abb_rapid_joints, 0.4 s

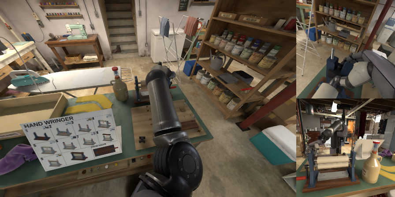R joints 115 42 -51 53 -13 -23 111, 358 -772 204, 41 -42 -81, -70 -72 2, 27, tips 12 19 104, 20 59 105, 5 59 105, -9 36 47. Torso joints 829. Base. Head -56 46. Camera 97 -71 683, 39 -58 -72, -83 -56 0
MoveAbsJ [114.8,41.6,-51.0,52.9,-13.0,-23.3,110.9], vmax, fine, tool0;
g_MoveTo 27.2;
Set_thumb [12.2,19.0,104.2];
Set_index [19.8,58.7,104.9];
Set_middle [4.9,58.8,104.5];
Set_ring [-8.5,35.9,47.1];
Set_torso [829.0];
Set_base [0.0,0.0,0.0];
Set_head [-55.8,45.6];

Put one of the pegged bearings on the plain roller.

MoveAbsJ [113.1,41.8,-50.3,52.6,-12.6,-22.6,111.6], vmax, fine, tool0;
g_MoveTo 12.7;
Set_thumb [12.7,25.5,103.2];
Set_index [19.8,55.2,104.4];
Set_middle [4.9,55.3,103.5];
Set_ring [-8.5,35.4,47.4];
Set_base [-0.2,-0.1,0.0];
